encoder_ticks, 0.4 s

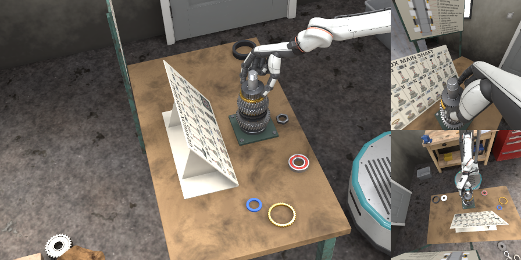R joints 3 8 84 -30 48 60, 771 -42 213, 47 32 -82, 57 -82 0, 46, tips 22 20 177, 21 113 178, 9 62 94, -14 58 84, -30 58 76. Torso joints 237. Camera 1065 1255 1510, -4 -66 -75, -98 15 -9
2082,2139,3005,1706,2593,2729,46,22,20,177,21,113,178,9,62,94,-14,58,84,-30,58,76,237

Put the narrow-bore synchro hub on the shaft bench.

2082,2141,2964,1705,2637,2700,31,24,56,170,25,75,170,9,63,90,-14,59,80,-30,59,73,237
